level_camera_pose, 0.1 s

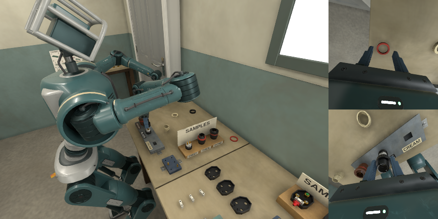R -135 510 692, 0 100 0, 6 0 -100, 39. L -80 565 1012, 0 100 0, 38 0 -92, 54. Base. Camera 598, -4 53 85, 100 8 0
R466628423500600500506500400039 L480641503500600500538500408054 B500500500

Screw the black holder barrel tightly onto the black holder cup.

R467628423500600500505500400031
